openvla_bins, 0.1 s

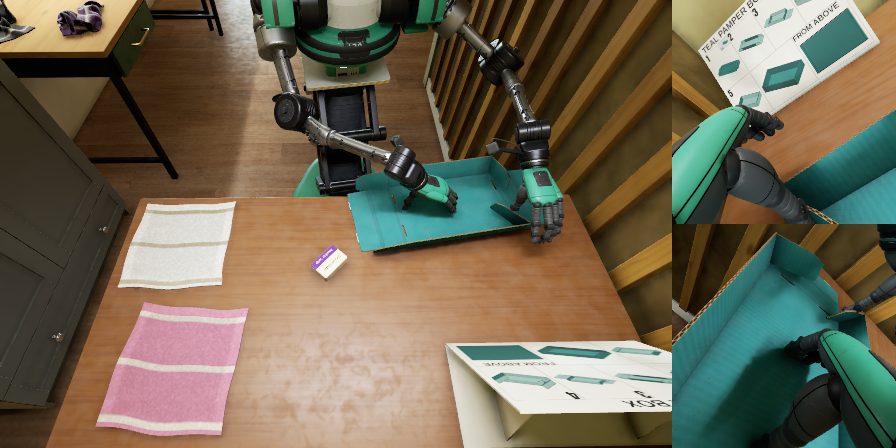R 254 -54 941, 4 56 83, 99 -12 3, 96, tips 15 -14 122, 21 106 124, 4 106 125, -13 107 122, -28 104 102. L 466 0 837, 2 80 60, -10 -60 80, 96, tips 15 15 121, 21 -106 124, 4 -106 125, -12 -107 122, -28 -104 102. Base. Camera 774, 0 -55 -84

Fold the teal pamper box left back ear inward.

128 128 128 128 128 128 239 128 128 128 128 128 128 128 128 128 128 128 128 128 128 128 126 131 127 128 128 128 255 128 128 128 128 128 128 128 128 128 128 128 128 128 128 128 128 128 128
